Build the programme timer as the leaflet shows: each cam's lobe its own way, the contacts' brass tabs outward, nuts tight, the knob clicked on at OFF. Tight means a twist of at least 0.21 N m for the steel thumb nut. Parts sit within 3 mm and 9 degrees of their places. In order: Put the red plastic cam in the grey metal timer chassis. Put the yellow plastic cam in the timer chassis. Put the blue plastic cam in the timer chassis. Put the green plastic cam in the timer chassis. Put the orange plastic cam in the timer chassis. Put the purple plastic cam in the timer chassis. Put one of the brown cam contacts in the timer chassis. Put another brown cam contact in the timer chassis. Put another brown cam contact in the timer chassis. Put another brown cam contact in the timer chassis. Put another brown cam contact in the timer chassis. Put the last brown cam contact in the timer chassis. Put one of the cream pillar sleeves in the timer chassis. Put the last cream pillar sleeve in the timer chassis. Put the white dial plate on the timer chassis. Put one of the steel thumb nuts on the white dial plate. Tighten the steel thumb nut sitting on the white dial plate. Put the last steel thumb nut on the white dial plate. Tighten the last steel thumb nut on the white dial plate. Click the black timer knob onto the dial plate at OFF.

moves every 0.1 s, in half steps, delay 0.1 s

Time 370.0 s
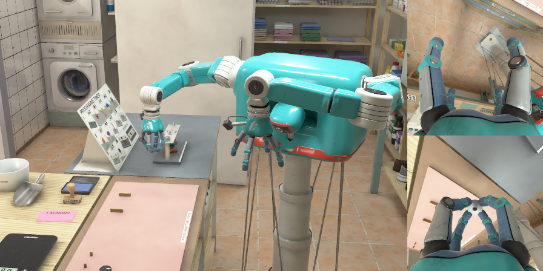C521 R448688718500600499598500479022t500482622i518500622m500517622r483500622e489631778 L535641581500600500414500550126t500573623i573500623m500427623r427500623e603598561

R522488632503450500500e620538516
R523488630503452500500e606520509
R522488632503452500500e590512503
R522488632502454501500e575514496
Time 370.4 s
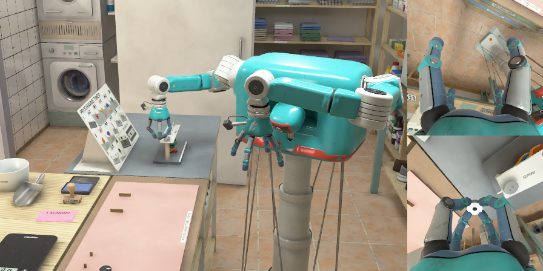C521 R453685747500600500599500515021t500482622i518500622m500517622r483500622e516639783 L535641581500600500414500550126t500573623i573500623m500427623r427500623e603598561

R520488630500458500500e559506495
R522488632501460498500e544498498
R522486632503462500500e531490500
R521486629503466500500e521494500
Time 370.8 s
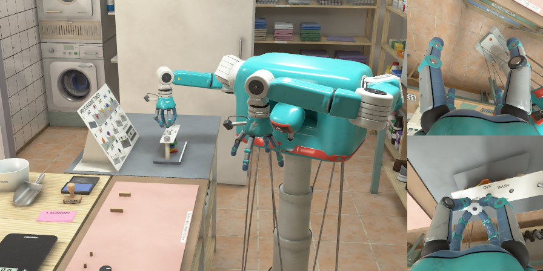C521 R458683776500600499589500545021t500482622i518500622m500517622r483500622e529640783 L535641581500600500414500550126t500573623i573500623m500427623r427500623e603598561

R521488620502474501500i484500493r518500491e510486503
R517492606500482500500e499490504
R510494580e490504499
R507500551e491508498
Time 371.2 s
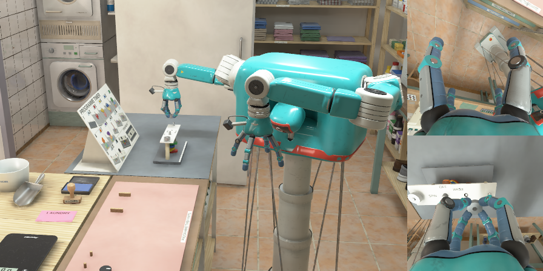C521 R463681802500600499579500562021t500482622i518500622m500517622r483500622e532638783 L535641581500600500414500550126t500573623i573500623m500427623r427500623e603598561

R503502527
R502502510503500500500i485499492m500484491r516499491
hold
hold
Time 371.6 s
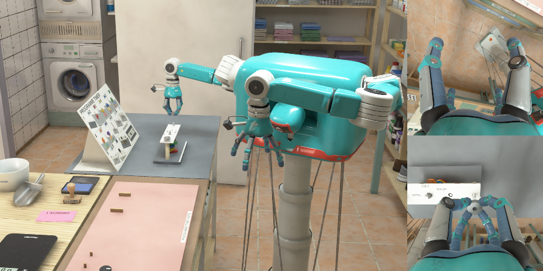C521 R464682809500600500578500563021t500482622i518500623m500517622r483500622e530638783 L535641581500600500414500550126t500573623i573500623m500427623r427500623e603598561

hold
R500498500
Ri484499492m500483491r518499491
hold
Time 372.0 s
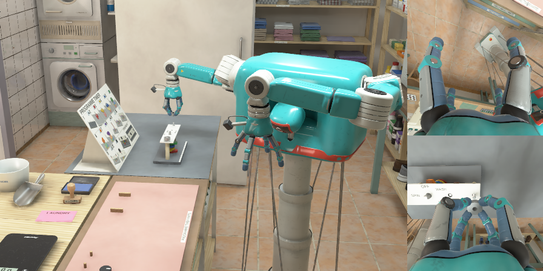C521 R464682809500600500578500563021t500482622i518500622m500517622r483500622e531638783 L535641581500600500414500550126t500573623i573500623m500427623r427500623e603598561

hold
hold
hold
R500498497
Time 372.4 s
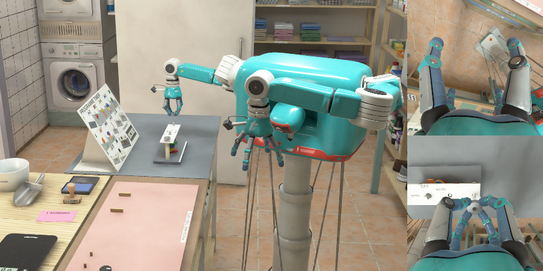C521 R464683809500600500578500563021t500482622i518500622m500517622r483500622e531639783 L535641581500600500414500550126t500573623i573500623m500427623r427500623e603598561

hold
hold
hold
R501518498499500502500
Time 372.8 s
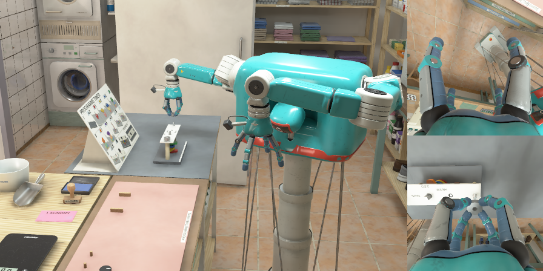C521 R463683808500600500578500563021t500482622i518500622m500517622r483500622e531639783 L535641581500600500414500550126t500573623i573500623m500427623r427500623e603598561

R501540498496500502500
R503536500
R500520500
R501510498
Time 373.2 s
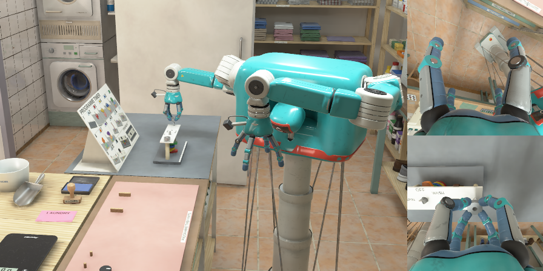C521 R464689808499600498578501563021t500482622i518500622m500517622r483500622e531641782 L535641581500600500414500550126t500573623i573500623m500427623r427500623e603598561

R503508500
R502512501t500513493i484499492r517499491
R502518501500500500500
R502518501t500514493i483499492r518499491
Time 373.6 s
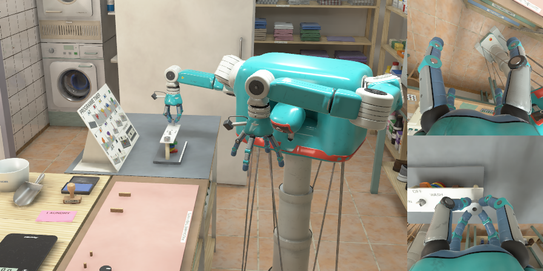C521 R464691808499600499578501563021t500482622i518500622m500516622r483500622e531642781 L535641581500600500414500550126t500573623i573500623m500427623r427500623e603598561

Rt500515492i482499490m500481490r520499489
R502516501t500517491i479499489m500479489r522499488
Ri477500486m500478487r522500487
R502512501m500477487r523500487
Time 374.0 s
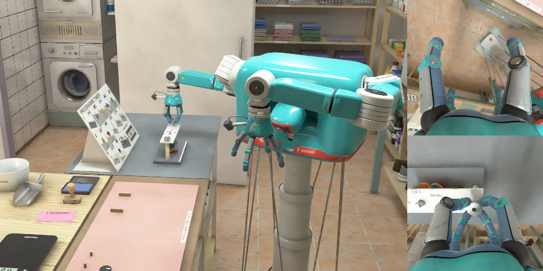C521 R464691808499600499578501563021t500482622i517500622m500516621r483500621e531642781 L535641581500600500414500550126t500573623i573500623m500427623r427500623e603598561

R500498500e500506497
R498482499
R498466499m500477486r524500486
R501452498
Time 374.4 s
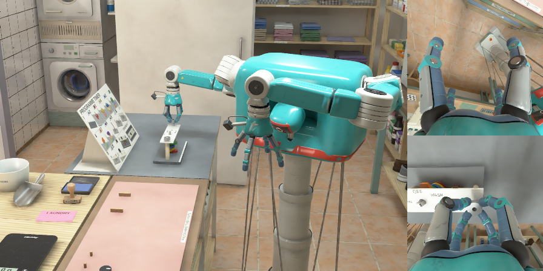C521 R463690808499600499578501563021t500482622i517500622m500516621r483500622e531643781 L535641581500600500414500550126t500573623i573500623m500427623r427500623e603598561

R503460500501500498500
R500474500i478500487m500477487r523500487
R499488502501500498500
hold
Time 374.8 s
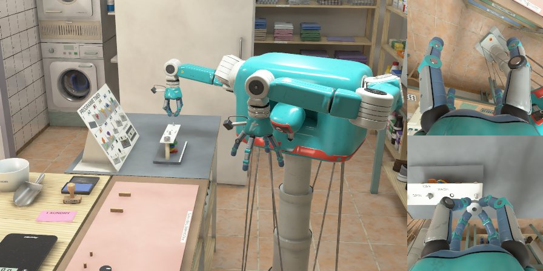C521 R464683808500600499578501563021t500482622i517500622m500516621r483500622e531639783 L535641581500600500414500550126t500573623i573500623m500427623r427500623e603598561

hold
R500500500
Rt500516491i479500488m500478487r522500487
hold
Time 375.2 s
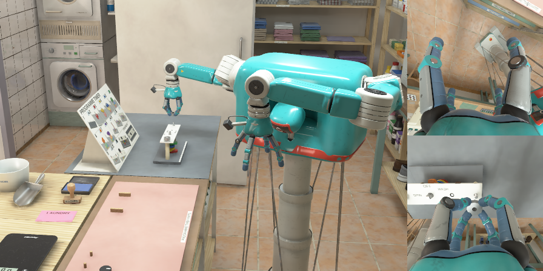C521 R463683808500600500578500563021t500482622i517500622m500516622r483500622e531638783 L535641581500600500414500550126t500573623i573500623m500427623r427500623e603598561

hold
R503520503495500503500
R505542507491500508500
R503538505e502526489
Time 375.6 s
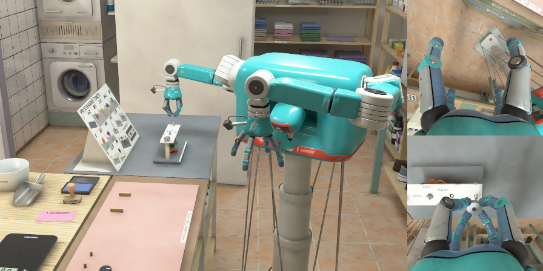C521 R464685808499600498578502563021t500482622i517500622m500516622r483500622e531639782 L535641581500600500414500550126t500573623i573500623m500427623r427500623e603598561

R500520503i478500487m500477486r523500486
R500510500
R501510498
R500512500
